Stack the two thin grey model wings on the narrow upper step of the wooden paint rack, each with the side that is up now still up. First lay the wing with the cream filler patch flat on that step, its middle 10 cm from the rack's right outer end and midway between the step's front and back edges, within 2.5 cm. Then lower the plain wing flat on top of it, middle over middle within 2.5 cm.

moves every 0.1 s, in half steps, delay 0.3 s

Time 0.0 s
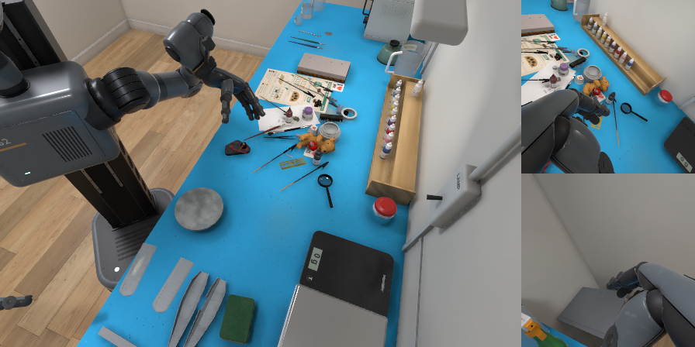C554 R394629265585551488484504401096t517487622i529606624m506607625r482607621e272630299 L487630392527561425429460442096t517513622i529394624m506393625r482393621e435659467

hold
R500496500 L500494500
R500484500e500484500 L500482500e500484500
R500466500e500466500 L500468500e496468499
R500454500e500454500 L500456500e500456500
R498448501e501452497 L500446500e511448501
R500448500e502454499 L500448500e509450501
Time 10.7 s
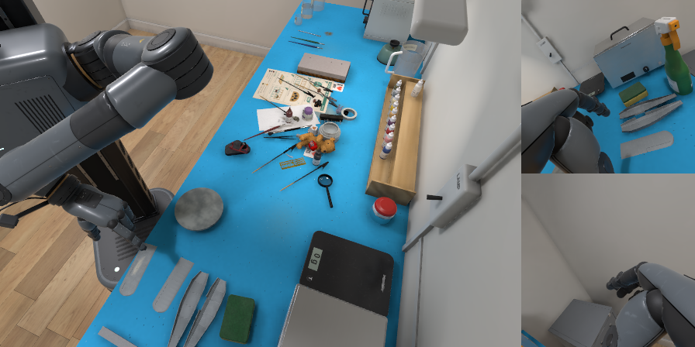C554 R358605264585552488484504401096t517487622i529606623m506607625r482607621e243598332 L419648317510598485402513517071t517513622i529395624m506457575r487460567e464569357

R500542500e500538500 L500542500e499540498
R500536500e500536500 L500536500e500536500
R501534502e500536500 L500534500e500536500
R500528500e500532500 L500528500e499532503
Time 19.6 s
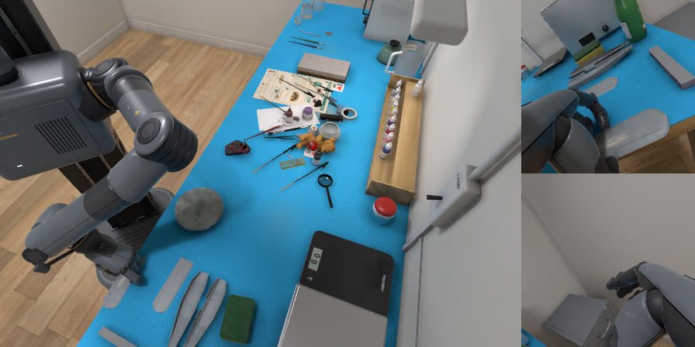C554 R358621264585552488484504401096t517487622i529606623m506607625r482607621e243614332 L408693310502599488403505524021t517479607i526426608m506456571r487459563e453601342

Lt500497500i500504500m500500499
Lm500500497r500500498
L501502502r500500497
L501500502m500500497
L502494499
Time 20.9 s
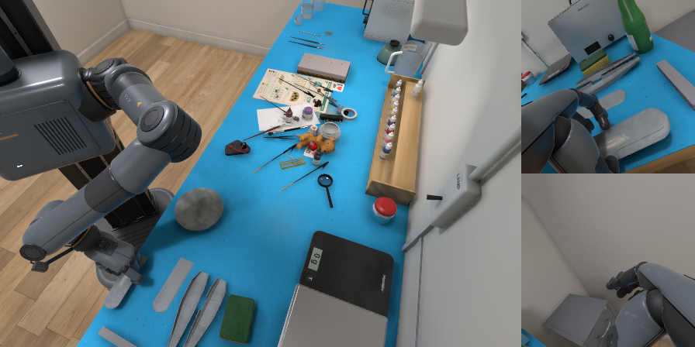C554 R358621264585552488484504401096t517487622i529606623m506607625r482607621e243614332 L413686308504599487403507524019t517478608i526428609m506456567r487458559e456596345

hold
hold
Le507514502
Le519536506
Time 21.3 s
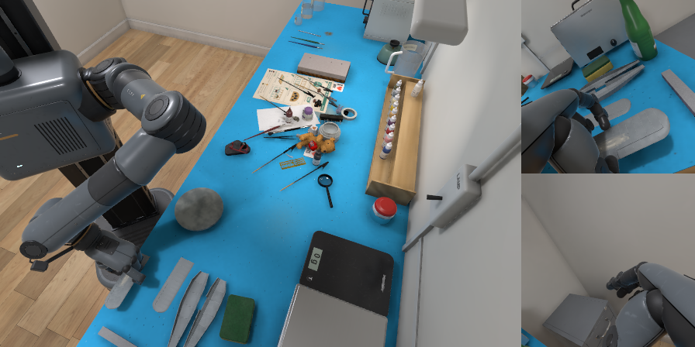C554 R358621264585552488484504401096t517487622i529606623m506607625r482607621e243614332 L415683307504599487403507525019t517478608i526429609m506456566r487458559e458593348

L501502502e527554510
Le528560514
Le523562513
L503500501e520556515
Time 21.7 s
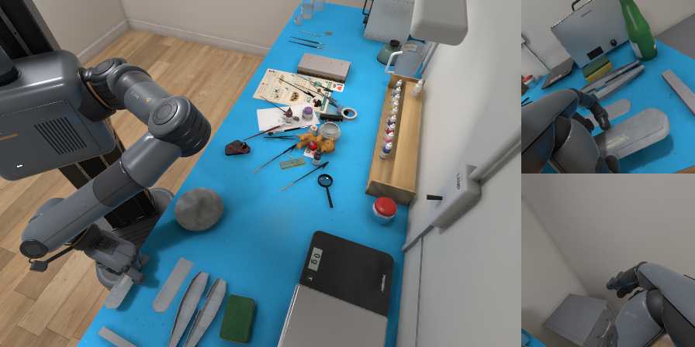C554 R358621264585552488484504401096t517487622i529606623m506607625r482607621e243614332 L415682307504599487403507524019t517478608i526429609m506456566r487458559e460596348

L516496505495496497500e516522516
L535490511491490497500e518484522
L559478518484484495500e521448531
L574472526481480494500e525446542
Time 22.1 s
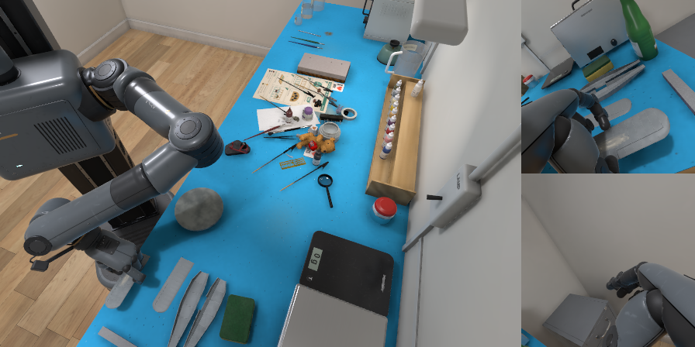C554 R358622264585552488484504401096t517487622i529606623m506607625r482607621e243614332 L415683308504599487403507524019t517478608i526429609m506456566r487458559e465609351

L585470529479476492500
L592468531478474490500
L594468530477472489500
L594468530478472490500
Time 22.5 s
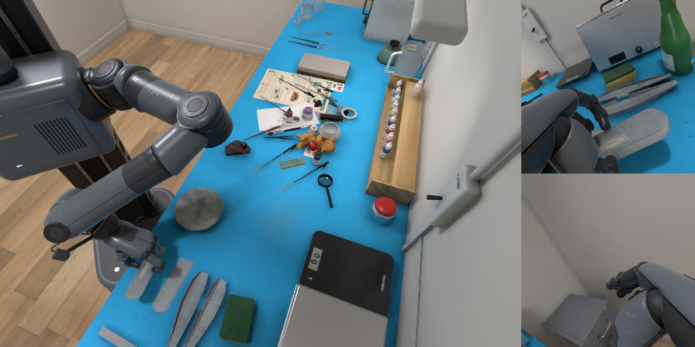C554 R358621264585552488484504401096t517487622i529606623m506607625r482607621e243614332 L429678311510596476401513511019t517478608i526429609m506456566r487458559e470601358

L594468530476474491500
L592468531475474489500
L594468530477472489500
L594468528478472490500
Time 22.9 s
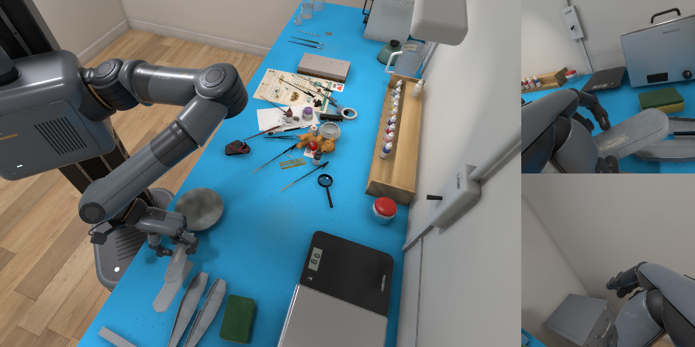C554 R358621264585552488484504401096t517487622i529606623m506607625r482607621e243614332 L450670317523590463403519488019t517478608i526429609m506456566r487458559e478597374

L592468529478474490500
L592468531477474489500
L594470530480474490500
L596472529484476490500
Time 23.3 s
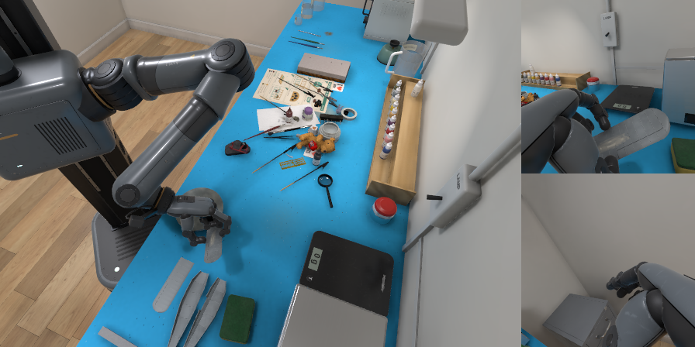C554 R358621264585552488484504401096t517487622i529606623m506607625r482607621e243614332 L471663323537580453409521465019t517478608i526429609m506456566r487458559e482594392

L600474528492478490500
L599478526501480491500
L602480527510482492500
L604484527516484492500
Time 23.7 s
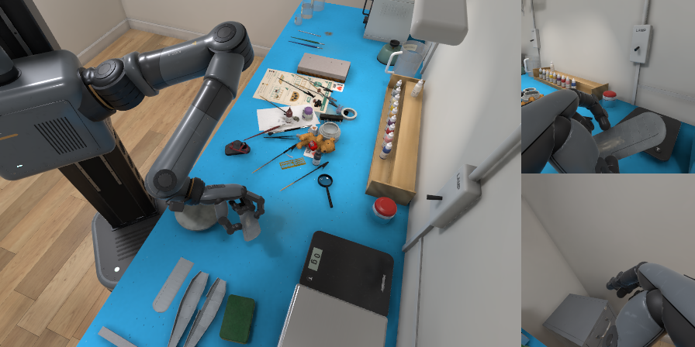C554 R358621264585552488484504401096t517487622i529606623m506607625r482607621e243614332 L492657329551571451419522446019t517478608i526429609m506456566r487458559e482592408

L603486525523488494500
L601488526528488495500
L601490524530488494500
L602490523530490496500e503498482
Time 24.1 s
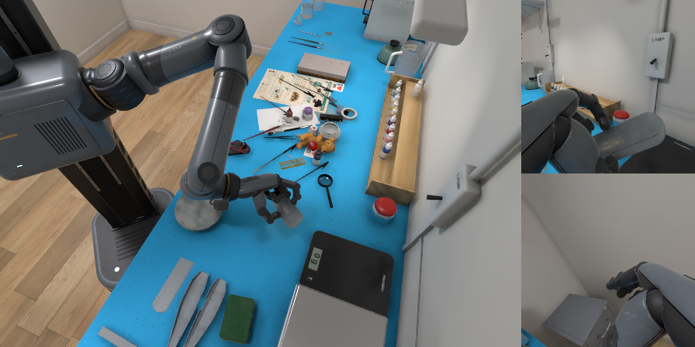C554 R358621264585552488484504401096t517487622i529606623m506607625r482607621e243614332 L515653335561571465427531439019t517478608i526429609m506456566r487458559e481592415

L602490523528490497500
L602488523528490495500
L603492525530490494500
L602492523530490494500
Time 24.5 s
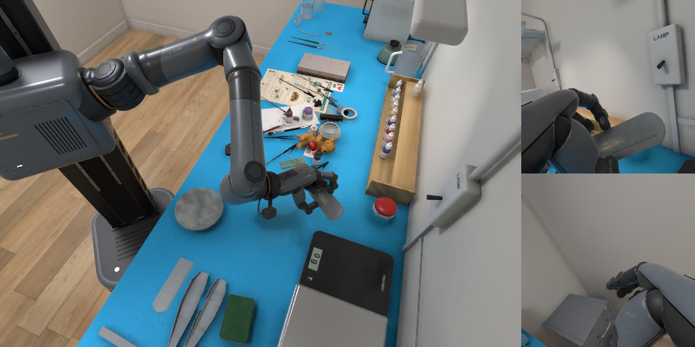C554 R358621264585552488484504401096t517487622i529606623m506607625r482607621e243614332 L538651340565575486434547442019t517478608i526429609m506456566r487458559e481592414

L602492523530490494500
L604490522530490494500
L602490521530490494500
L602492521530490494500
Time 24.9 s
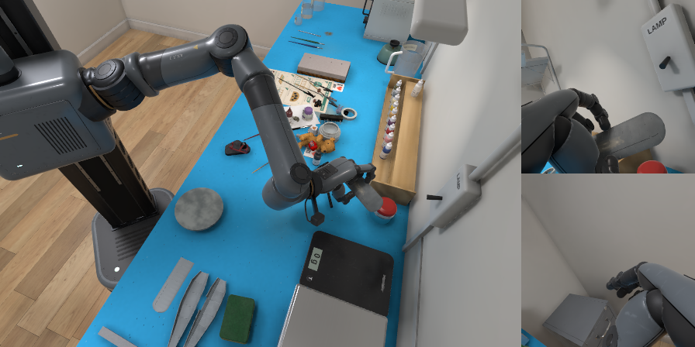C554 R358621264585552488484504401096t517487622i529606623m506607625r482607621e243614332 L561649347568573508440561448019t517478608i526429609m506456566r487458559e482594407

L601494526528492495500
L599496533527498498500
L580502543519512500500
L556510553509526503500
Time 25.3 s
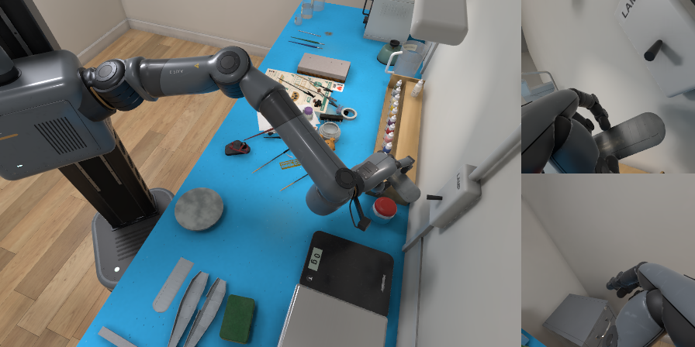C554 R358621264585552488484504401096t517487622i529606623m506607625r482607621e243614332 L584647352568567530446574459019t517478608i526429609m506456566r487458559e483599394

L530514558502532506500
L506518551494534508500
L495520544489534512500
L491518543489534512500
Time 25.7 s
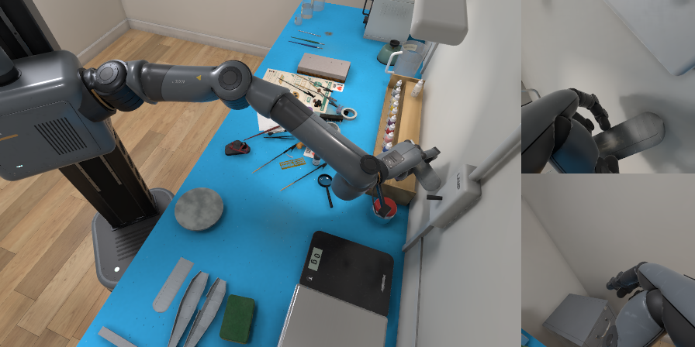C554 R359621264585552488484504401096t517487622i529606623m506607625r482607621e243614332 L600648362571564530442577474019t517478608i526429609m506456566r487458559e484605390

L492518547489536512500
L492518547489536510500
L495514535492528509500
L496512525494518506500
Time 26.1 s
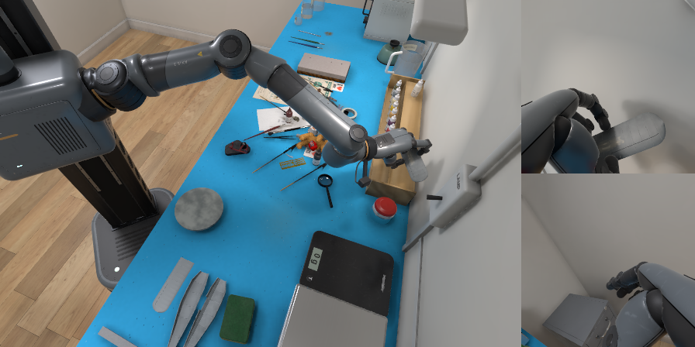C554 R359621264585552488484504401096t517487622i529606623m506607625r482607621e243614332 L599652372570571508431571486019t517478608i526429609m506456566r487458559e483598410

L497512518496514506500
L499512517496514506500t500498500i500502500
L500506519496514506500m500500501
L501504516497512503500m500500502r500501501e497504518
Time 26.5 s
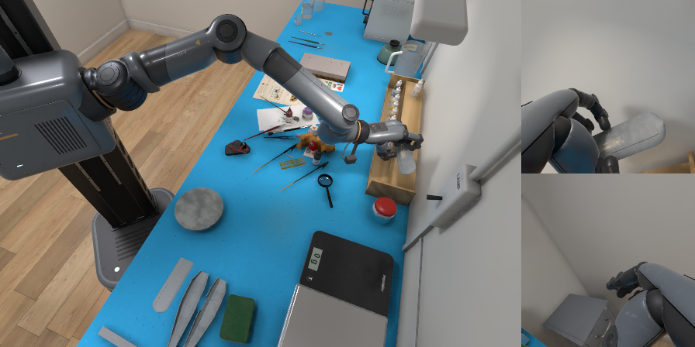C554 R358621264585552488484504401096t517487622i529606623m506607625r482607621e243614332 L598655378566574491425566495019t517478608i526429609m506456566r487458559e480595422

L503506509497510503500t500498499e498508513
L504510511497510505500e498510513
L504510511497512505500e500512513
L503512508497512505500e499514511
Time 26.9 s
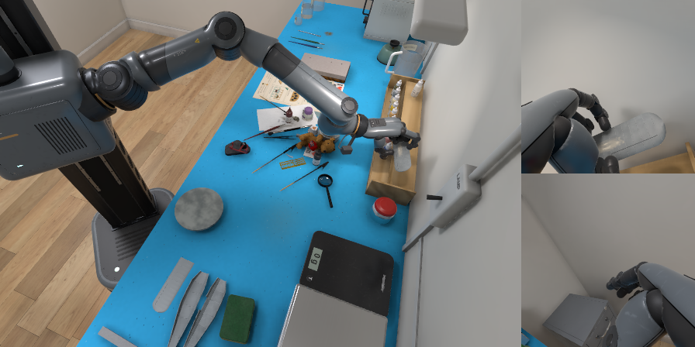C554 R358621264585552488484504401096t517487622i529606623m506607625r482607621e243614332 L598657381562576483423563500019t517478608i526429609m506456567r487458560e479595425

L503514509497512505500e501518510
L503516516497510505500e502520512
L507512515497506505500e501518508
L509508510499504504500
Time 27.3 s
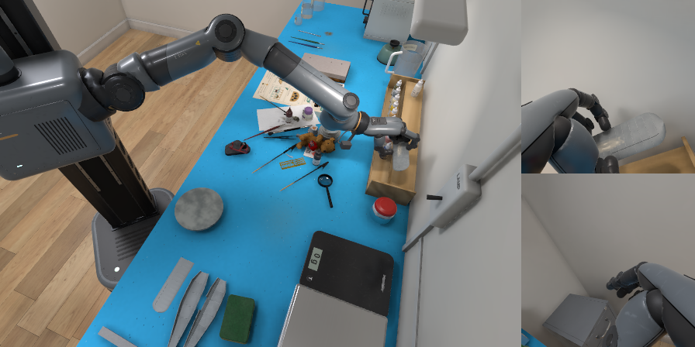C554 R358621264585552488484504401096t517487622i529606623m506607625r482607621e243614332 L598659383558578478421561505019t517478608i526429609m506456568r487459560e479597427

L509510501
L508512499501502502500
L509516501499502504500
L511510501
